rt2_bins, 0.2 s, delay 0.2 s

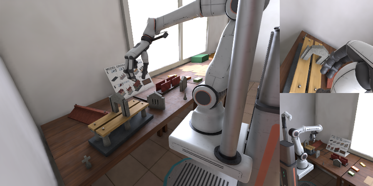R 396 106 1057, 2 6 -100, 30 95 6, 38, tips 21 37 177, 34 96 178, 9 97 178, -14 56 93, -30 55 85. Base. Camera -101 631 1255, 64 -67 -38, -75 -65 -13

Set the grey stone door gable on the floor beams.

0 126 90 123 128 128 105 183 128 128 128 128 128 128 128 128 128 128 128 128 128 128 128 128 128 128
